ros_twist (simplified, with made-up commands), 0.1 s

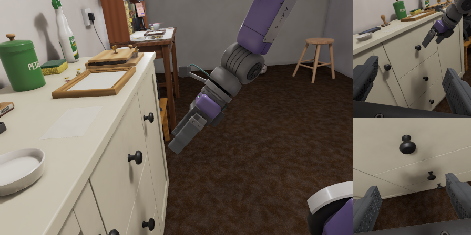R 595 59 125, 63 31 -71, 18 -95 -25, 94. L 284 329 243, 87 -49 -7, -47 -77 -42, 94. Camera 466 513 416, 24 -86 -45, -97 -23 -8

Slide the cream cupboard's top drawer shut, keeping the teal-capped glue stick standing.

right_twist: {linear: {x: -0.005, y: -0.003, z: -0.001}, angular: {x: 0.00, y: 0.00, z: 0.00}}
right_gripper: {position: 0.094}
left_twist: {linear: {x: 0.000, y: 0.000, z: 0.000}, angular: {x: 0.00, y: 0.00, z: 0.00}}
left_gripper: {position: 0.094}
